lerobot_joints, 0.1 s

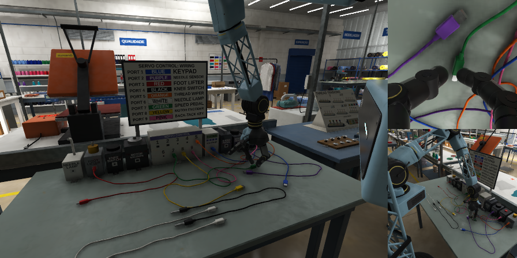R joints 9 65 -34 115 -94 -22 82, 482 -377 43, -3 -15 -99, 98 -20 0, 10, tips 0 -18 176, 30 125 157, 0 16 178, -30 125 157. Torso joints 714. Camera 196 412 451, 61 -73 -30, -77 -64 -1
{"j1.pos": 9.0, "j2.pos": 65.1, "j3.pos": -33.6, "j4.pos": 115.4, "j5.pos": -93.8, "j6.pos": -21.7, "j7.pos": 81.8, "grip.pos": 7, "thumb_x.pos": 0.0, "thumb_y.pos": -17.6, "thumb_z.pos": 176.0, "index_x.pos": 30.3, "index_y.pos": 124.8, "index_z.pos": 156.9, "middle_x.pos": 0.0, "middle_y.pos": 15.8, "middle_z.pos": 178.1, "ring_x.pos": -30.3, "ring_y.pos": 125.2, "ring_z.pos": 156.6, "t1.pos": 714.0}

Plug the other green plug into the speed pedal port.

{"j1.pos": 9.0, "j2.pos": 64.8, "j3.pos": -33.3, "j4.pos": 116.2, "j5.pos": -92.8, "j6.pos": -21.4, "j7.pos": 81.5, "grip.pos": 6, "thumb_x.pos": 0.0, "thumb_y.pos": -17.8, "thumb_z.pos": 176.0, "index_x.pos": 30.3, "index_y.pos": 125.1, "index_z.pos": 157.0, "middle_x.pos": 0.0, "middle_y.pos": 15.7, "middle_z.pos": 178.0, "ring_x.pos": -30.3, "ring_y.pos": 124.4, "ring_z.pos": 157.0, "t1.pos": 714.0}
